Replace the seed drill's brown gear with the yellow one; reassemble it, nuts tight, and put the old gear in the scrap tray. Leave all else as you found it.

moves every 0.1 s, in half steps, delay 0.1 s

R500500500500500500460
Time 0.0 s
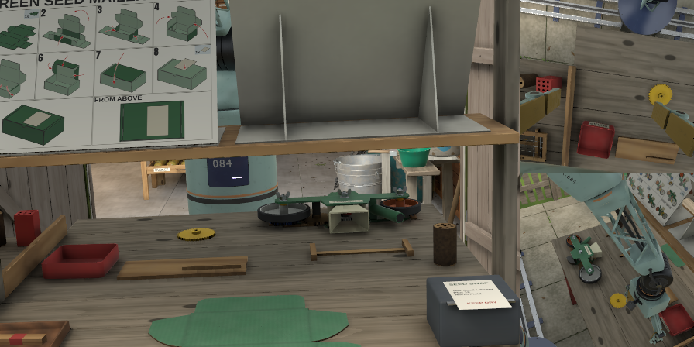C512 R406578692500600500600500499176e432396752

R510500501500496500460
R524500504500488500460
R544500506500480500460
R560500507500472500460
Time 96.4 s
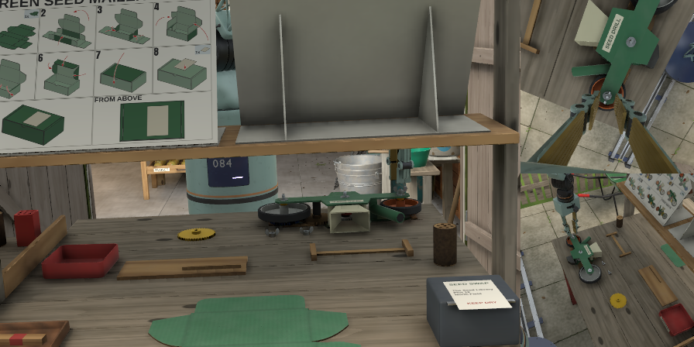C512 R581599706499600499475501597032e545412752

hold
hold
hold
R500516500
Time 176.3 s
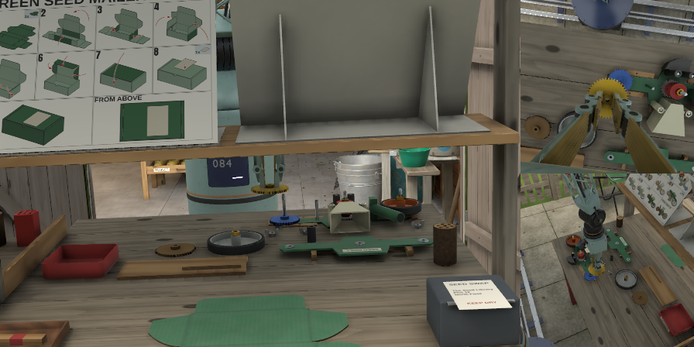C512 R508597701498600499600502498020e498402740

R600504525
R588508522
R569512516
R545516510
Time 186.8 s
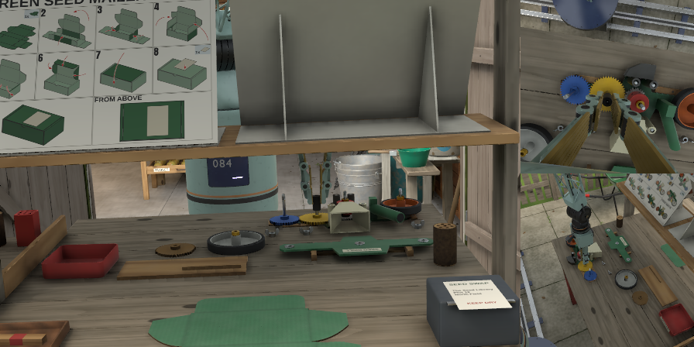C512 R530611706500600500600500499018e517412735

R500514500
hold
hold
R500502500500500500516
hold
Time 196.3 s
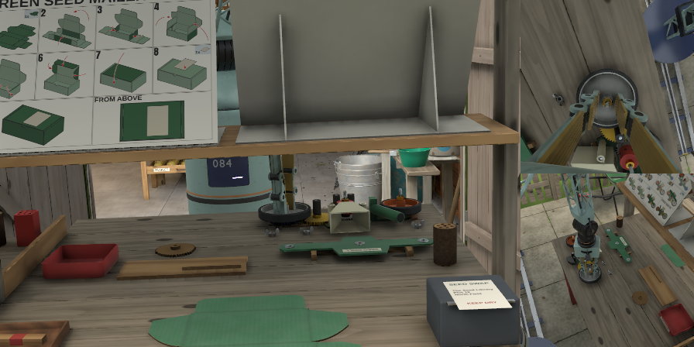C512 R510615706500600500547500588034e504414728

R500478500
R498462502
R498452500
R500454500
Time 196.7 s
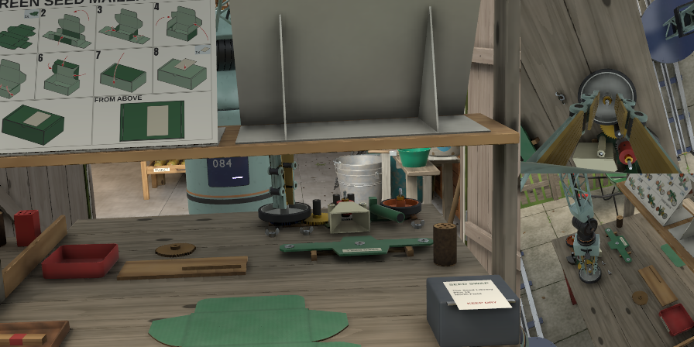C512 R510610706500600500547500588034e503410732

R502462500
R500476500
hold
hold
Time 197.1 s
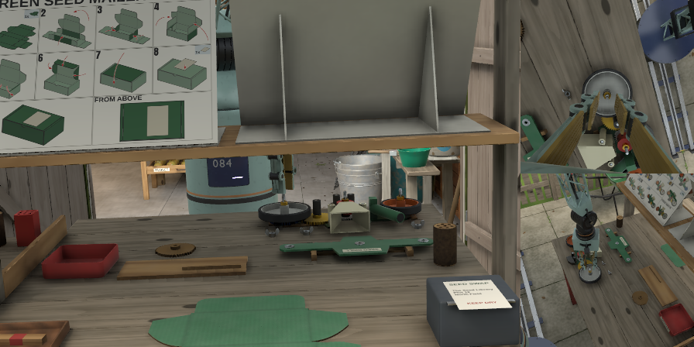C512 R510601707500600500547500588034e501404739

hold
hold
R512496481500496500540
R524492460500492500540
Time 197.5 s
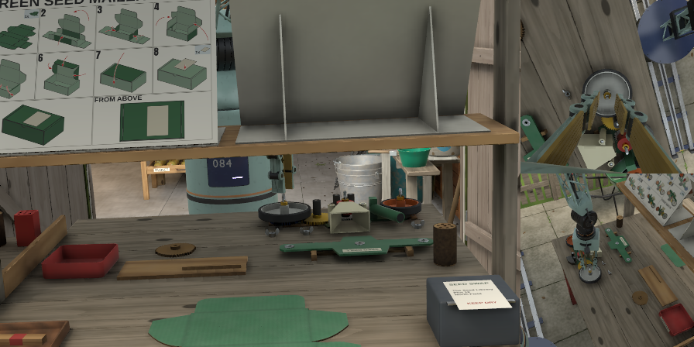C512 R510602706500600500547500588034e501404739

R538494437500488500540
R547496422500484500540
R552498412500482500540
R552500408498482500540
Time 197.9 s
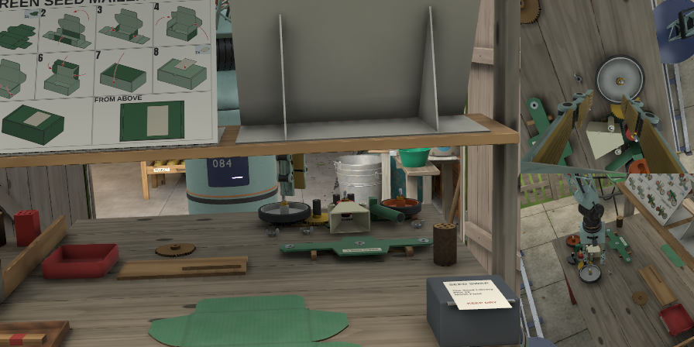C512 R518600694500600501539500592068e504406736

R552502406498482498540
R554502408498482498539
R554500408496482498500
R554502408494482497500
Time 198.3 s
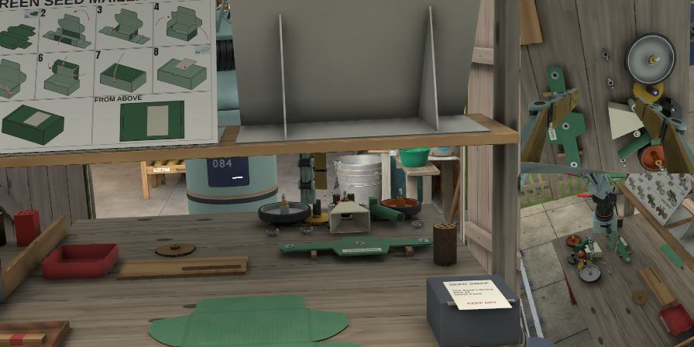C512 R529600673499600502526498597126e510415730

R554504406494482497500
R552506408496482498500
R548512416496482498500
R543522427494484497500
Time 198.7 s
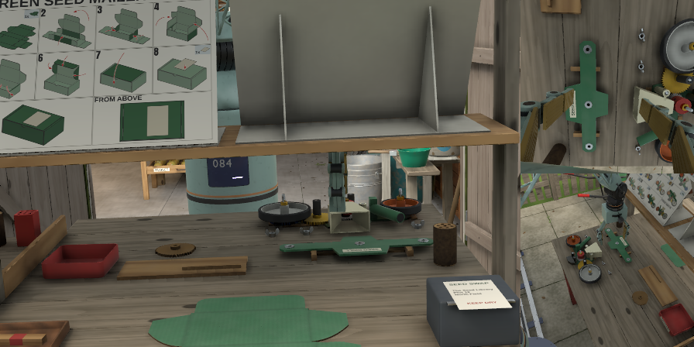C512 R541600653499600502512498599136e515425722

R530530452494488497500
R516532475494492497500
R505522490
hold
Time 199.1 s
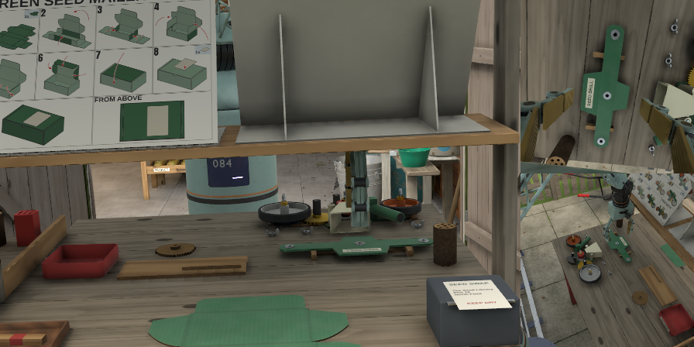C512 R548606642499600502502498600136e519435716

R500502500
R500500500
hold
hold
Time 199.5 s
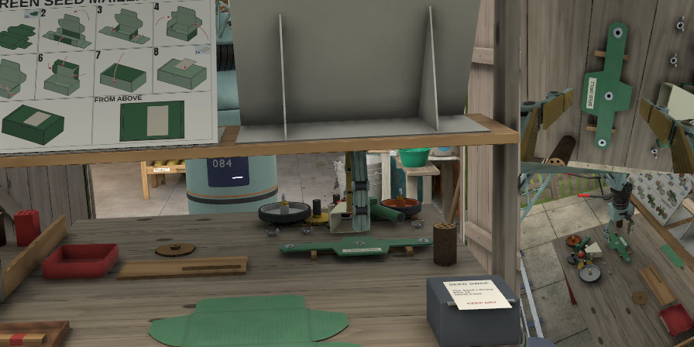C512 R548607642500600500502500600136e519435716

R500516500
R500534500
R500546498
R500546500500498500500
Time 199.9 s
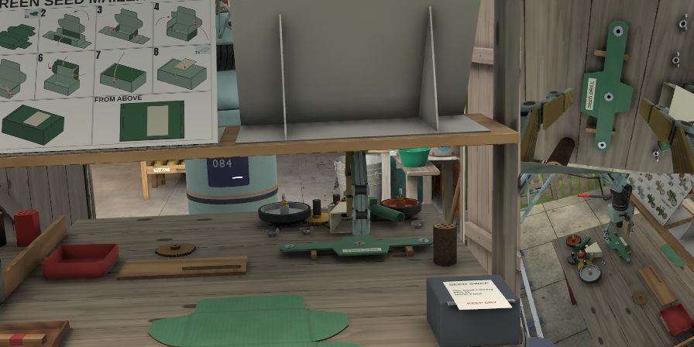C512 R548611642500600500502500600136e520437714

R500542500
R500534500
hold
R500504500
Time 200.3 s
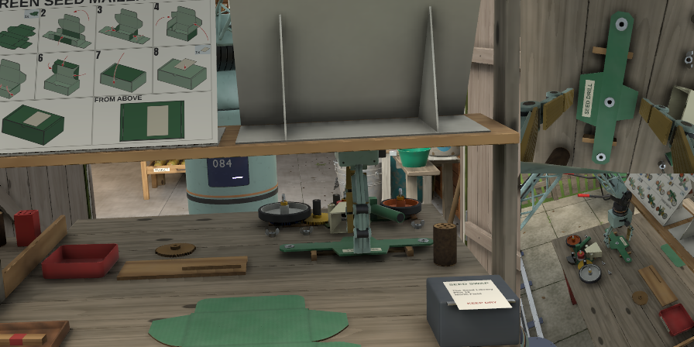C512 R548620641500600500501500600136e521444710

hold
hold
R500500500500500500460
R500500500500500500460
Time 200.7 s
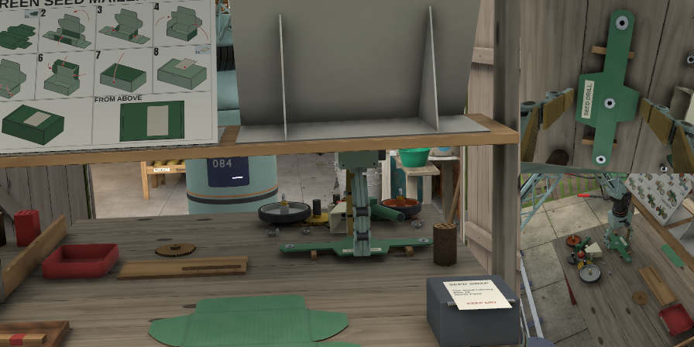C512 R548620641500600500501500600136e521444711

R500500500500500500460
R500500500500500500460
R500500500500500500490
R500500500500500500490
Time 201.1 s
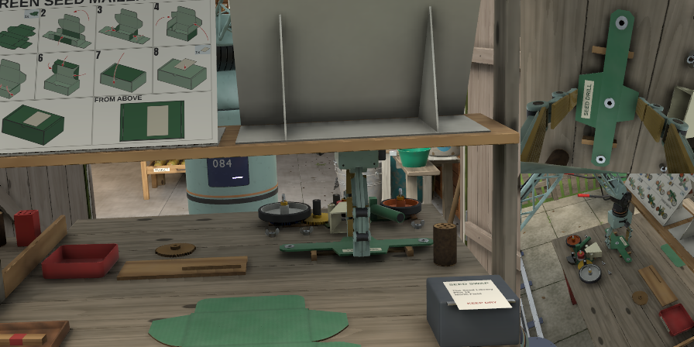C512 R548620641500600500501500600121e521444710

R500498500500500500490
R500490500
R500478502
R500462504
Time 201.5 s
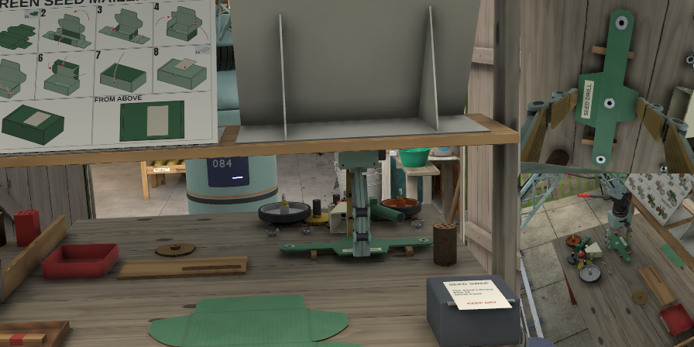C512 R548619642500600500501500600121e521442711

R499452506
R499444514
R500444524
R499452534
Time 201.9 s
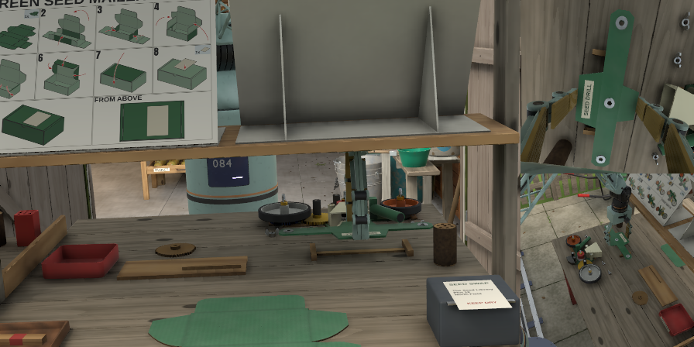C512 R548610643500600500501500600121e520436715

R498462540
R499472552
R498480566
R499490578
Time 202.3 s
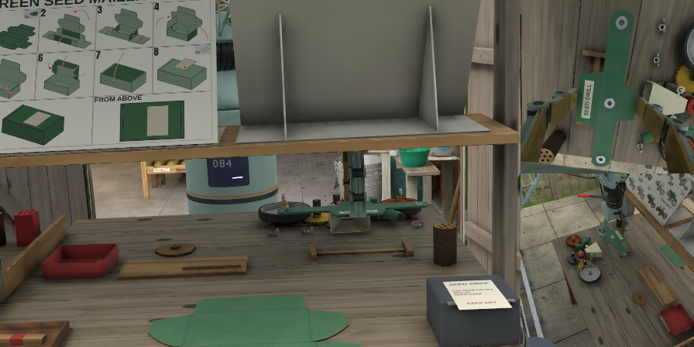C512 R548602652500600499501501600121e519426723

R498496590
R499498598
R497498606
R499498604
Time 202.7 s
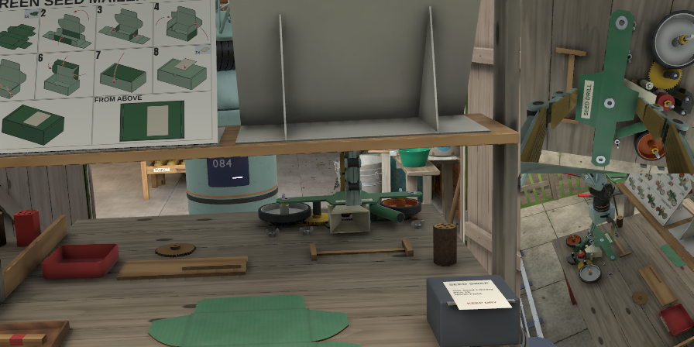C512 R547601675501600498501502600121e521415734

R498498596
R498500586
R497502574
R499504558
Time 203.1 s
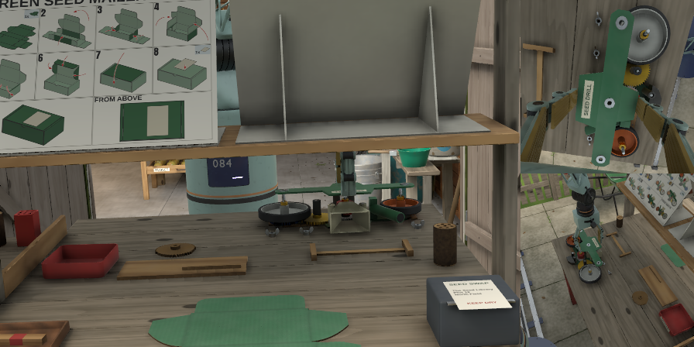C512 R547601693500600498501502600121e523410740

R500506544
R500506528
R499506516
R499504506
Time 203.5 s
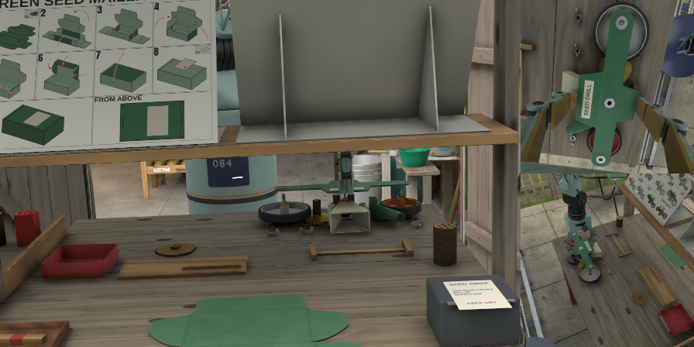C512 R547602704500600500501500600121e525409743

R500502502
hold
R500498500
hold
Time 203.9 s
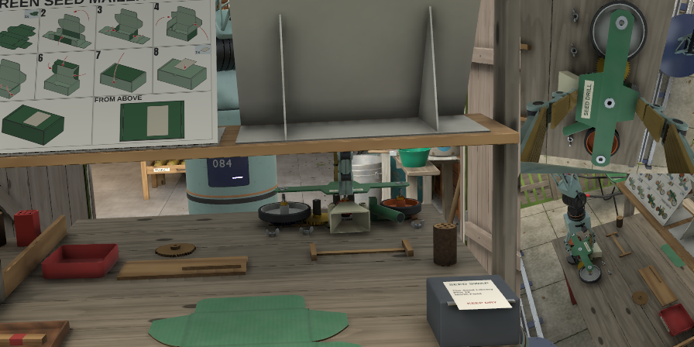C512 R547603705500600500501500600121e525409743

hold
R500504500
R500510502
R500512500
R500510500
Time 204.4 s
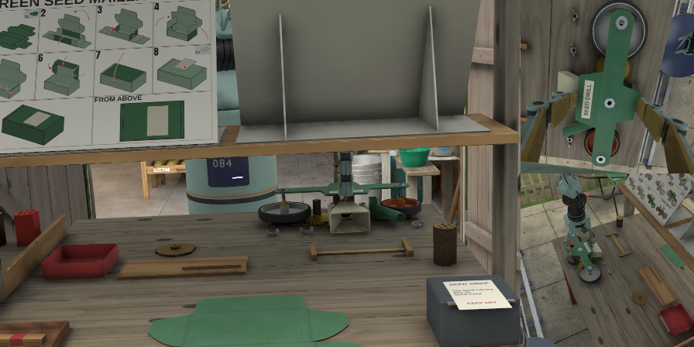C512 R547604705500600500501500600121e526410742

R500510500
R500510500
R500510500
R500510500
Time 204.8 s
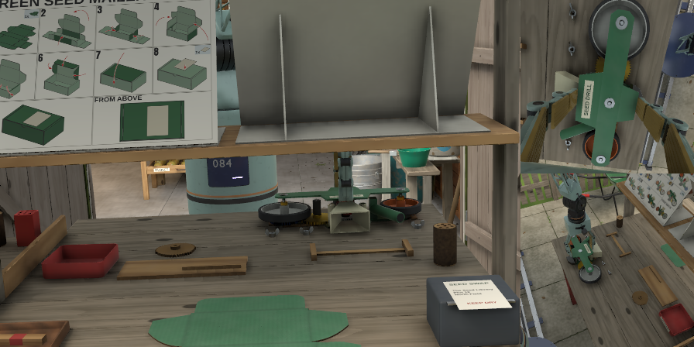C512 R547608705500600500501500600121e527412740

R500510500
R500510500
hold
hold
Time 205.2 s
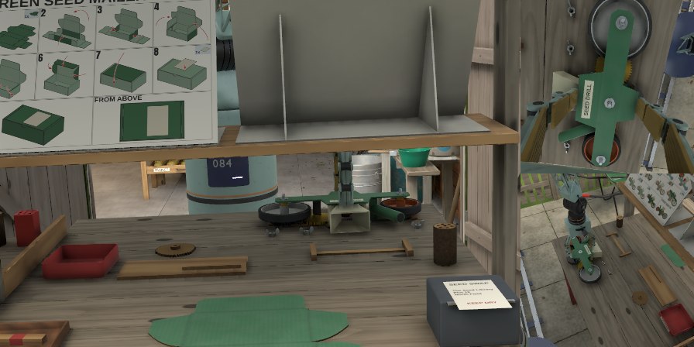C512 R547610705500600500501500600121e528414738

hold
R500502500500500500515
hold
hold
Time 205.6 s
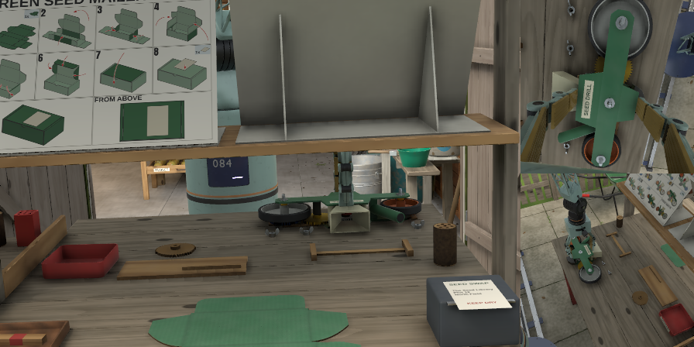C512 R547610705500600500501500600123e528414738

R500500502
hold
hold
R500498498
R500488500
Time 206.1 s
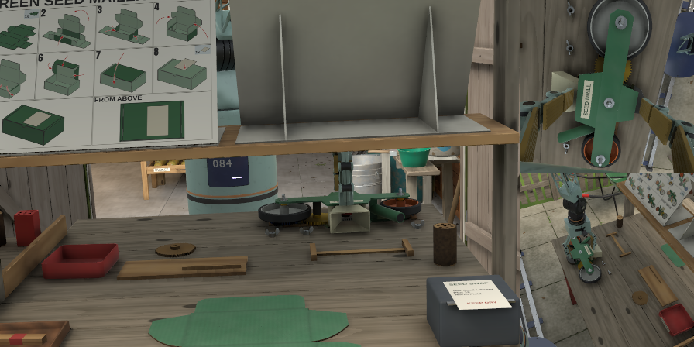C512 R547610705500600500501500600136e528414738

R500476500
R500472500
R500476500
R500486500
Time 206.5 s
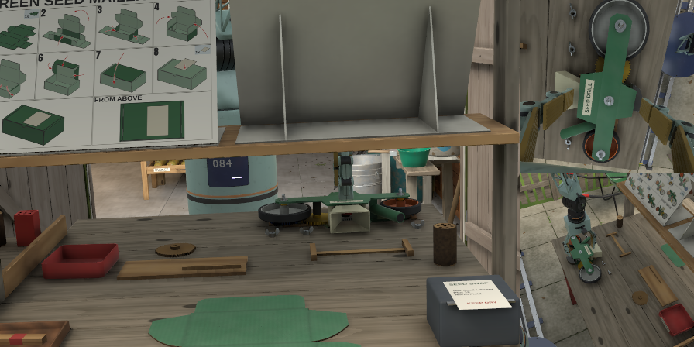C512 R547606705500600500501500600136e526411741

hold
hold
hold
R493488493500500500460
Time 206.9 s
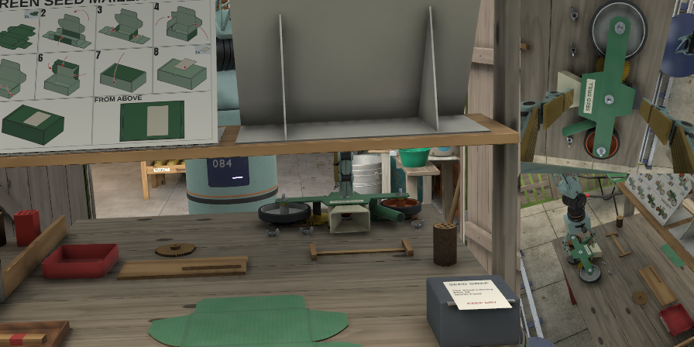C512 R547604705500600500501500600136e526410742

R483476482500500500460
R465476465500500500460
R450484447500498500460
R437494436500498500460
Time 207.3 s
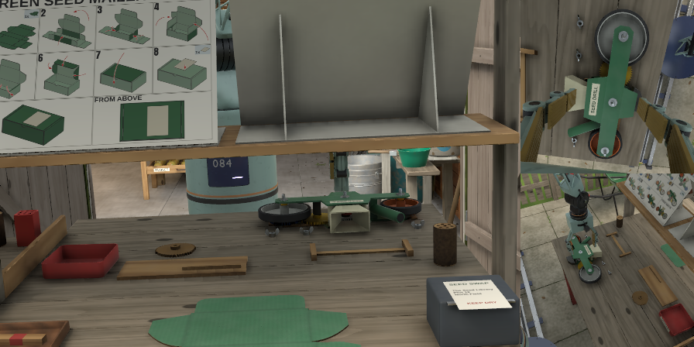C512 R543600701500600500501500600121e521407742

R434500434498498500460
R439516438498498502460
R447530445498498502460
R460548458498498502469
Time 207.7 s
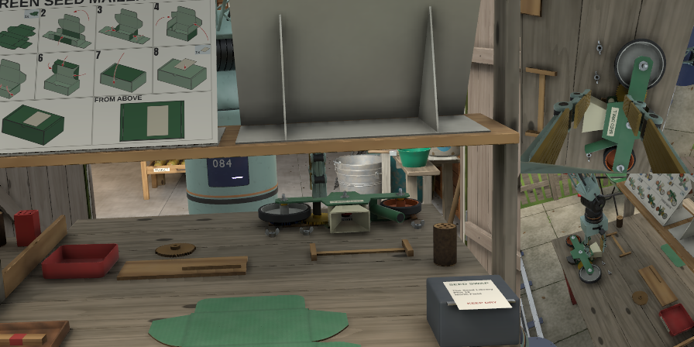C512 R527601685501600501499499600056e508412732

R472556471
R487552487
R494540495
R500522500
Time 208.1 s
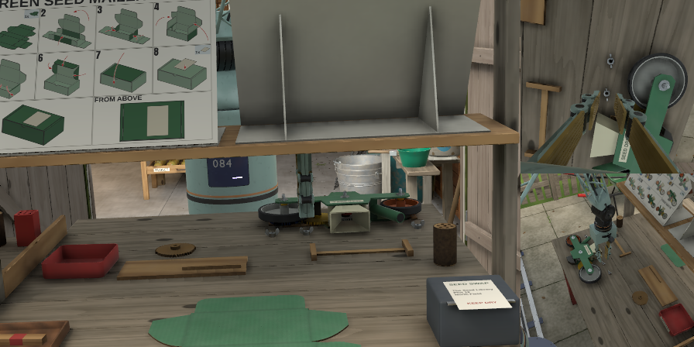C512 R522611680501600501498499600032e507419725

R500510500
R500502502
hold
hold
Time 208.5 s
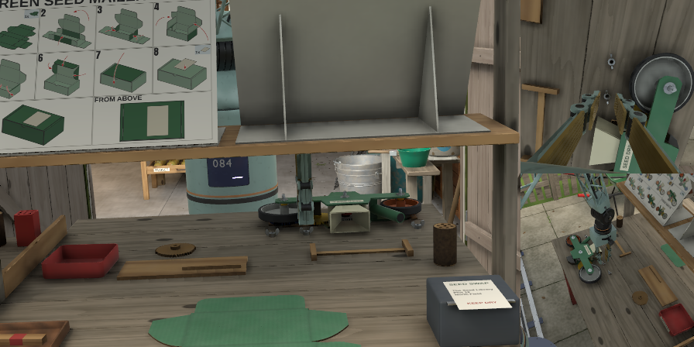C512 R522615680500600500498500600032e508421723

R500514500500498500500
R500530500500496500500
R500536500
R500528500
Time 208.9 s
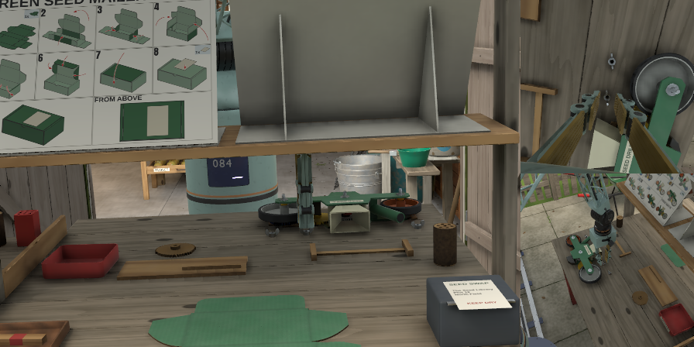C512 R522618680500600500496500600032e509423721

R500514500
hold
R500498500
hold
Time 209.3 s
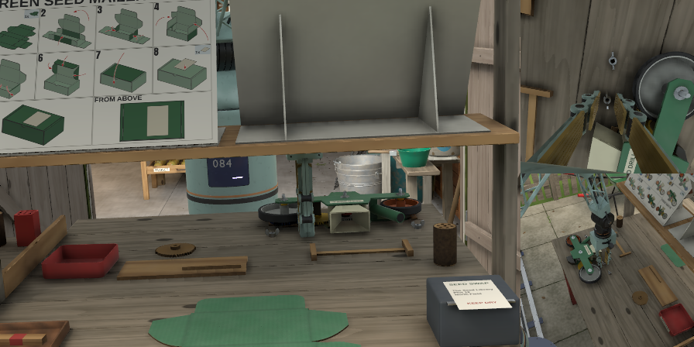C512 R522622680500600500496500600032e510426719

R500502500500500500468
hold
hold
hold
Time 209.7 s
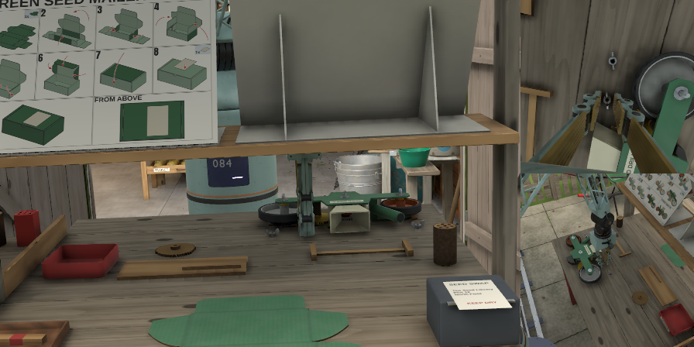C512 R522622680500600500496500600021e510426719

hold
hold
R500496500
R500482500
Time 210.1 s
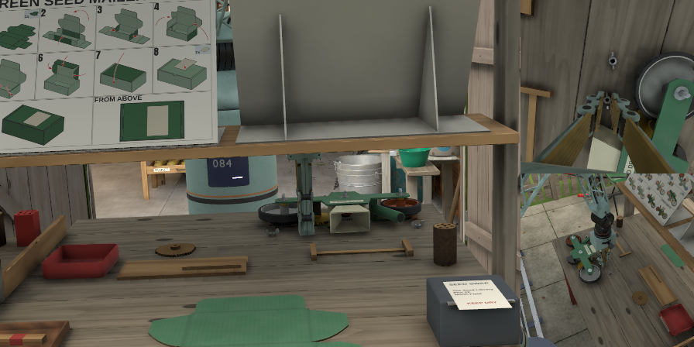C512 R522622680500600500496500600014e510426719

R502464502
R506446505
R509436509502502500500
R516434520502506502500
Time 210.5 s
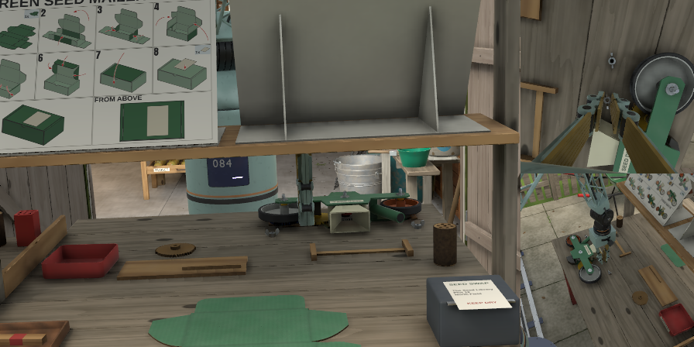C512 R523614680500600499496501600014e509420724

R526438526502508500500
R539450538502510500500
R548466548502512500500
R559484559502516500500
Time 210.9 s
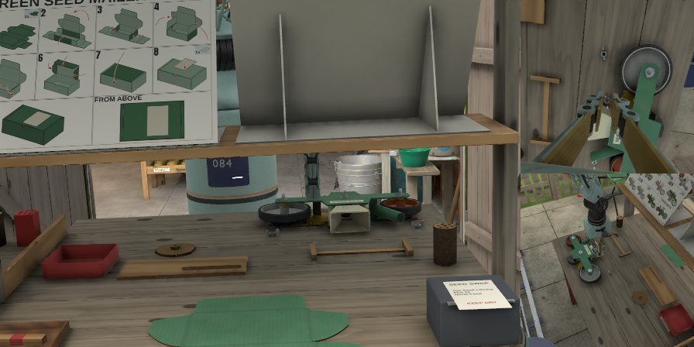C512 R529600687500600499504501600014e512408737

R564494566502518500500
R563502564502518498500
R553506555502516498500
R537510539504512498500
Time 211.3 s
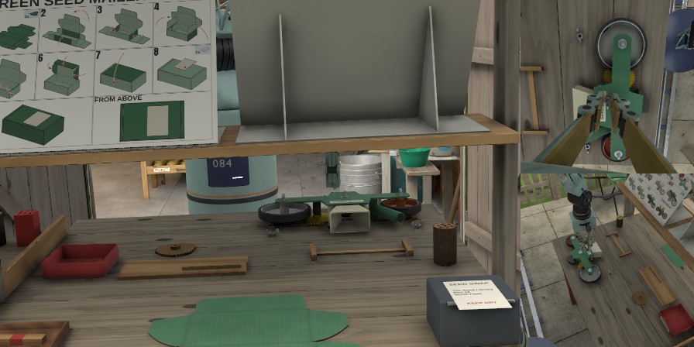C512 R543599701499600498517502599014e523406745

R524512524504508496500
R511510511
hold
R500500500500500500500
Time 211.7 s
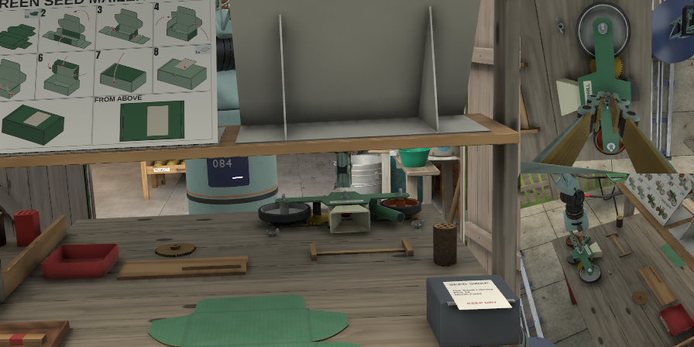C512 R548601706500600500522500598014e525407745

hold
hold
R500510500
R500518500
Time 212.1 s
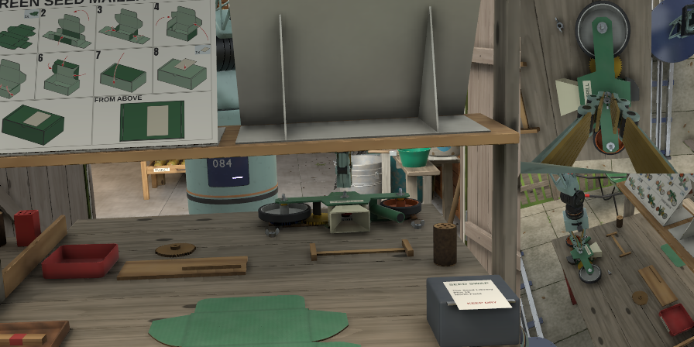C512 R547601706500600500522500598014e526407745

R500520498
R500516500500506500500
R500510500500534500500
R500504500500564500500
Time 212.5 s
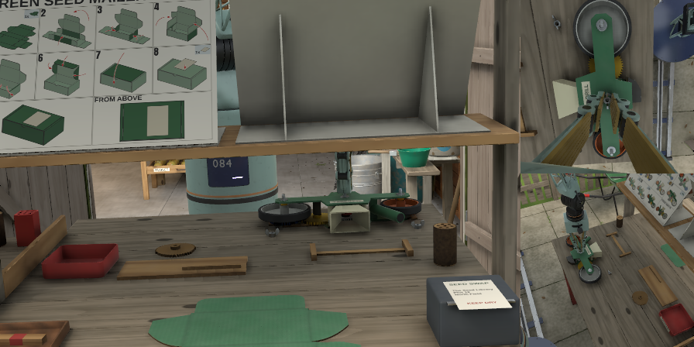C512 R548605706500600500524500597014e527410742

R500500500498576500500
R500500500498578500500
R500500500500578500500
R500500500500578500500
